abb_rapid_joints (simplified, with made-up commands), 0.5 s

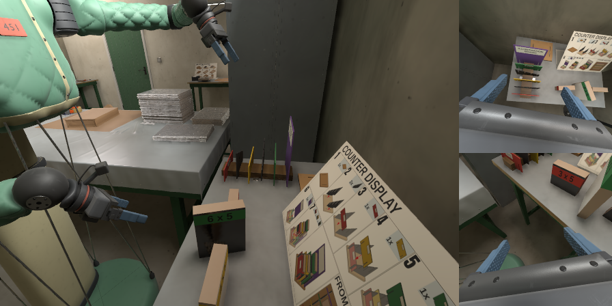R joints -33 27 -5 138 -146 57 -30, 417 -205 107, 54 45 -71, 72 -68 12, 110. L joints 95 53 -95 128 -119 70 63, 709 145 466, 55 -18 -82, -31 -95 0, 110. Torso joints 929. Base. Camera 694 -666 500, 0 90 -44, 100 -1 -4
T_ROB_R: MoveAbsJ [-33.2,26.6,-4.6,138.3,-146.4,57.1,-29.5], v10, fine, tool0;
T_ROB_R: g_MoveTo 110.0;
T_ROB_L: MoveAbsJ [95.5,53.0,-94.9,128.2,-118.9,69.6,63.3], v10, fine, tool0;
T_ROB_L: g_MoveTo 110.0;
Set_torso [928.9];
Set_base [0.0,0.0,0.0];

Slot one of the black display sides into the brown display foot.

T_ROB_R: MoveAbsJ [-33.6,26.5,-4.6,138.6,-146.6,56.9,-29.6], v200, fine, tool0;
T_ROB_L: MoveAbsJ [95.6,53.3,-94.8,128.7,-119.0,69.7,63.6], v400, fine, tool0;
Set_base [85.8,-21.4,-8.8];
